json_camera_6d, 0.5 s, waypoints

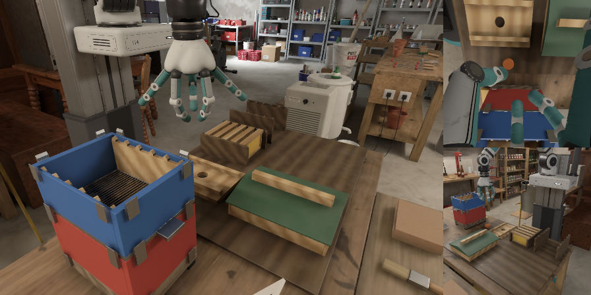R -60 -79 581, 2 87 50, 9 50 -86, 40, tips 0 -34 147, 113 -37 129, 15 20 147, -15 20 147, -113 -36 129. Base. Camera 467, 1 -88 -47
{"arm": {"position": [-0.060, -0.079, 0.581], "rotation": [0.996, -0.060, 0.068, 0.089, 0.497, -0.863], "gripper": 0.040, "thumb": [0.000, -0.034, 0.147], "index": [0.113, -0.037, 0.129], "middle": [0.015, 0.020, 0.147], "ring": [-0.015, 0.020, 0.147], "little": [-0.113, -0.036, 0.129]}, "base": [0.000, 0.000, 0.000]}

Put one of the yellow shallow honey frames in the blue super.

{"arm": {"position": [-0.031, -0.071, 0.631], "rotation": [0.968, -0.148, 0.201, 0.249, 0.492, -0.835], "gripper": 0.029, "thumb": [0.000, -0.023, 0.147], "index": [0.112, -0.037, 0.129], "middle": [0.012, 0.017, 0.146], "ring": [-0.013, 0.017, 0.146], "little": [-0.113, -0.036, 0.129]}, "base": [0.000, 0.000, 0.000]}
